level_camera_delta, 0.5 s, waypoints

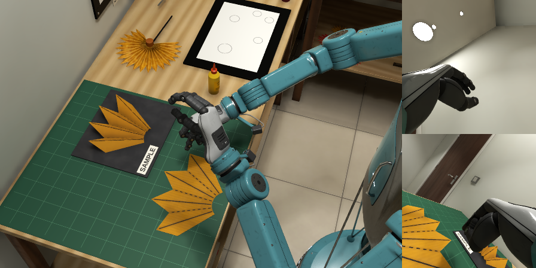R -45 1099 789, -51 81 -30, -77 -58 -25, 0, tips 21 44 80, 18 48 125, 6 43 74. L -57 794 670, -79 10 61, -3 98 -20, 18, tips 15 -31 124, 24 -63 125, 6 -63 125. Base. Camera 1196, -1 80 60, 100 1 0

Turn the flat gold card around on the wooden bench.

R494523496505496505500t500500500i500500500m500500500 L515620523474513467501t500500500i500500500m500500500 B500500500
